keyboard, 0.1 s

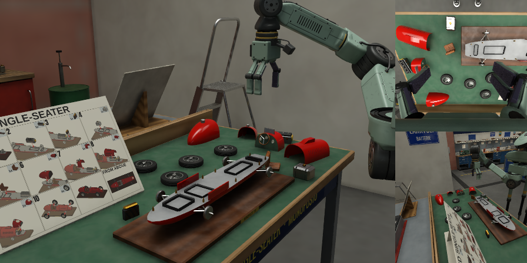R 198 239 1210, 0 100 0, -60 0 -80, 120. Base. Camera 508, 0 29 96, 100 1 0

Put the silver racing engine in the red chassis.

> d6 f9 w14 q1 x40
